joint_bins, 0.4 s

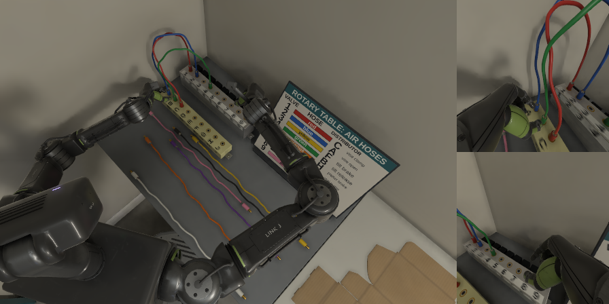R joints 95 46 -99 90 61 -43 89, 645 -170 186, 20 50 -85, 95 -32 3, 13, tips 15 27 124, 15 67 125, 7 44 74, -10 40 66, -22 40 60. L joints 51 27 -55 92 11 -74 115, 648 127 99, 50 -43 -75, -65 -76 1, 14, tips 15 -26 124, 15 -68 125, 6 -43 72, -10 -41 63, -22 -40 57. Torso joints 456. Base. Camera 54 -270 1034, 41 9 -91, 25 -97 1

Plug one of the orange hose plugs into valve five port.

142 124 117 143 129 93 113 34 128 128 128 128 128 128 128 128 128 128 128 128 128 128 128 142 133 121 143 144 88 103 35 128 127 128 128 128 128 128 127 129 128 128 130 128 128 128 129 128 128 128
